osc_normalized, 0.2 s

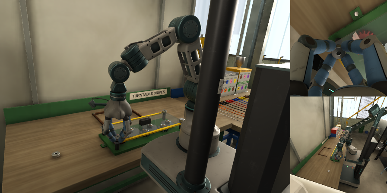R 279 217 74, 0 0 -100, 22 -98 0, 22, tips 0 -21 156, 20 0 156, 0 20 157, -20 0 157. Base. Camera -290 505 443, 77 -56 -30, -57 -82 6

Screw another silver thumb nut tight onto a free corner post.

[0.000, 0.000, 0.002, -0.003, 0.004, -0.188, 0.90, 0.000, -0.066, 0.031, 0.097, 0.000, 0.053, 0.000, 0.109, 0.059, -0.107, 0.000, 0.059, 0.000, 0.000, 0.000]
